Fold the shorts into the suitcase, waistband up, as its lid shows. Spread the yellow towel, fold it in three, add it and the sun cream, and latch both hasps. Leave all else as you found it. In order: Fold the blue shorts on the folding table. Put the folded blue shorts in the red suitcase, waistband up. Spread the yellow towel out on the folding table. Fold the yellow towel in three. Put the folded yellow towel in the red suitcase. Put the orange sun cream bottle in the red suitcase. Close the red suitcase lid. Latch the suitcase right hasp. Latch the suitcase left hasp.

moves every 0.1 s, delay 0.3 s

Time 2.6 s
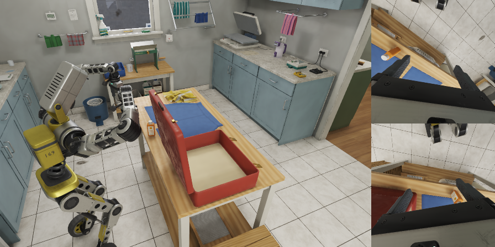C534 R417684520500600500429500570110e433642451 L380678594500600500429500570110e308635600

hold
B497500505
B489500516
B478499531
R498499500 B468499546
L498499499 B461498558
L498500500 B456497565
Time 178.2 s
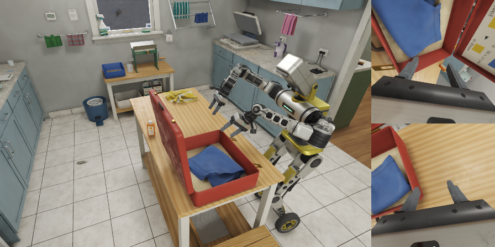C534 R538691577451586491482500598068e596648647 L548685507434574513425435485071e636651450

B495500431
B495500428
R500500501 B494500425
B494500422
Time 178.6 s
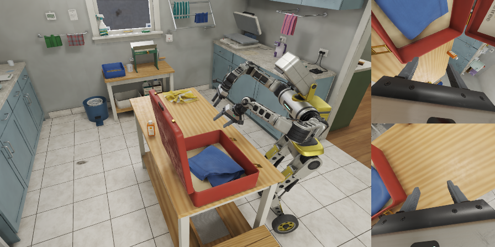C534 R546691605450586501502500600068e617648662 L542685535438574526424435500071e617651462

B494501420
B494501419
B494500418
B494500417
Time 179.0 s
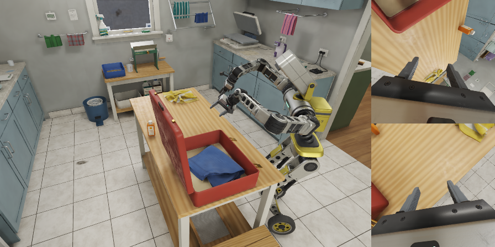C534 R560691633451586511523500597068e638648672 L542684565444574538425435516071e602651475

B494501417
B494501417
B494500418
B494500420
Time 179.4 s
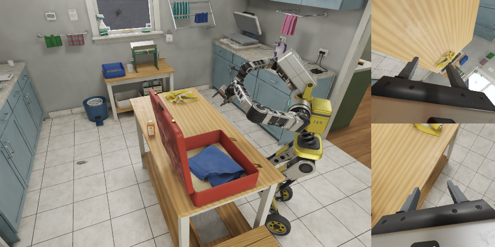C534 R588691665456586525550500587068e678648680 L552685605457574552433435536071e582651504

B494500422
B494501424
B494501427
B495500430
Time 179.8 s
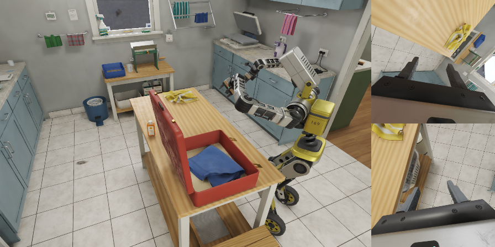C534 R620691685464586535570500572068e711648677 L569685635472574561444435552071e574651531

B496500434
B496500438
B495500443
B496500448
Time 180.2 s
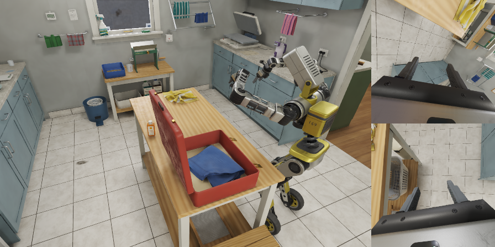C534 R650691695472586542583500555068e737648668 L590684658486574566457435563071e572651555

L500500499 B496501452
R499500500 B497501458
L499500499 B497500464
R499500500 B498500470
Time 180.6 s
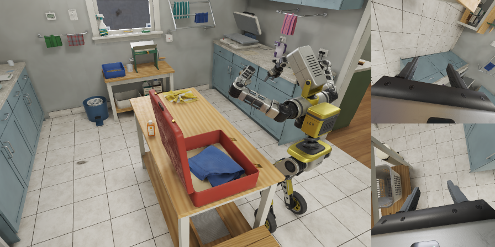C534 R672691698479586546591500542068e752648660 L607684671496574567466435569071e574651569

B498500476
L499500500 B499500482
R498500499 B499500488
L499500500
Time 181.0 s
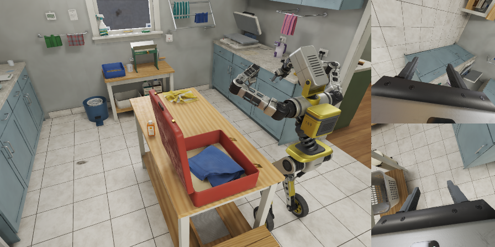C534 R687691699484586548595500532068e764648652 L620684678503574568474435572071e576651581

B503500499
R500500500 B509500500
B515500500
B522500500
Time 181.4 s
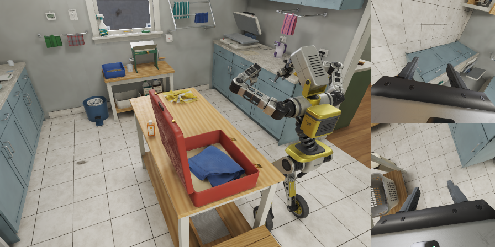C534 R691691699485586548596500529068e767648649 L623684680505574568476435572071e577651586

L500500500 B529500500
B535500500
B541500500
B546500500
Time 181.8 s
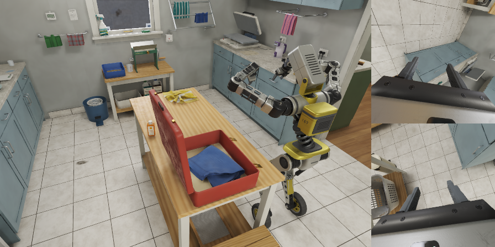C534 R688691707485586548596500529068e764648658 L620684688505574568476435572071e574651594

B551500499
B556500499
B560500500
B563500500
